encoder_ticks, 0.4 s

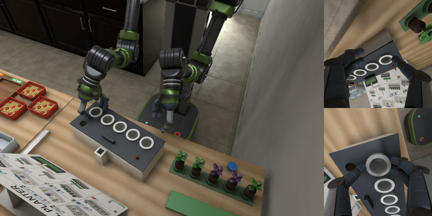R joints -14 33 91 -21 -90 -153, 674 -116 107, 0 0 -100, -94 34 0, 47, tips 0 -33 145, 12 31 146, -12 31 146. L joints -11 23 113 -27 -91 -134, 641 157 151, 31 -13 -94, 73 67 15, 60, tips 0 39 145, 12 -38 147, -12 -38 147. Torso joints 578. Base. Camera 1100 322 788, -62 -22 -75, -39 92 6
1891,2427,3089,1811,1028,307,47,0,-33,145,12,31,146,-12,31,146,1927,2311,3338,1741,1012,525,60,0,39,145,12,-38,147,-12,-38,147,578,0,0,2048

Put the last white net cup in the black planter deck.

1891,2429,3081,1809,1026,313,49,0,-35,145,12,34,146,-12,33,146,1927,2312,3336,1741,1012,526,67,0,43,145,12,-42,147,-12,-42,147,578,0,0,2048
